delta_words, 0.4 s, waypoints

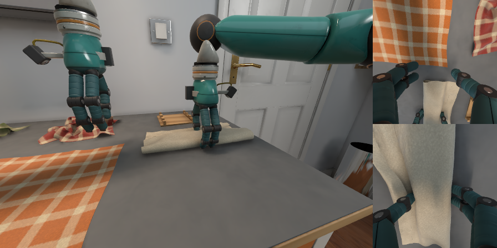R 43 155 329, 0 100 0, 26 0 -97, 62, tips 0 -44 145, 12 36 147, -12 36 147. L -181 84 270, 0 100 1, -26 -1 96, 59, tips 0 39 146, 12 -37 146, -12 -38 147. Base. Head -12 20. Camera 352, 0 34 94, 100 0 0

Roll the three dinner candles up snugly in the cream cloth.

R right 0 close 16t500521497i500487497m500487497 L right 0 open 1t500500500i500500500m500499500 E501500
